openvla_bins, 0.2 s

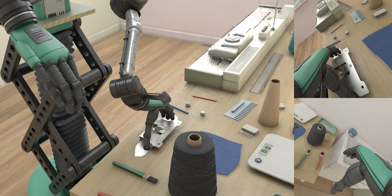R -168 -10 627, 3 87 50, 79 28 -54, 96, tips 15 -12 123, 21 106 124, 4 106 125, -13 107 122, -28 104 102. L 39 97 964, 13 88 46, -52 46 -72, 96, tips 15 24 116, 21 -117 117, 4 -118 118, -13 -119 114, -28 -115 94. Camera 586, -4 -87 -50

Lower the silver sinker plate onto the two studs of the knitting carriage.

128 128 128 128 128 128 255 128 128 128 128 128 128 128 128 128 128 128 128 128 128 128 128 130 129 128 128 128 255 128 128 128 128 128 128 128 128 128 128 128 128 128 128 128
